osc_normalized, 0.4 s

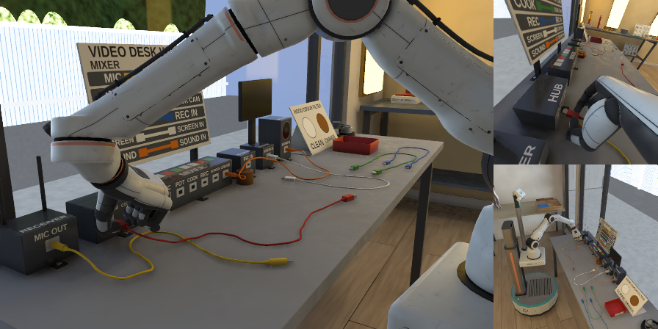R 699 270 30, 43 -1 -90, 3 -100 2, 2, tips 26 49 155, 26 81 156, 9 64 88, -14 62 79, -31 60 72. Base. Camera -25 703 372, 65 -72 -25, -74 -67 0

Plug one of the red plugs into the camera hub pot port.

[0.030, 0.016, 0.004, 0.008, 0.012, 0.092, 1.00, 0.000, 0.000, 0.000, 0.000, 0.000, 0.000, 0.000, 0.000, 0.000, 0.000, 0.000, 0.000, 0.000, 0.000, 0.000, 0.000, 0.000, 0.000]
